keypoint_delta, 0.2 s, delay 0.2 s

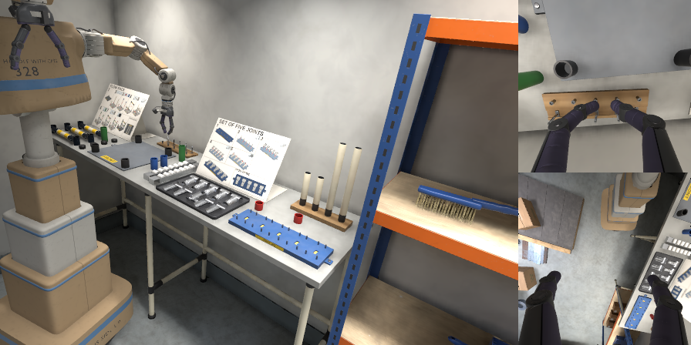R -586 138 946, 0 100 0, 39 0 92, 126, tips 0 -74 146, 0 74 147. L -461 558 1778, -1 100 0, -77 -1 64, 16, tips 0 17 146, 0 -16 146. Base. Camera 670, 4 39 92, 99 -10 0

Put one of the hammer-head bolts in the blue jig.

R500500500 L484523587505499497497499502t500500500i500500500 B500500500
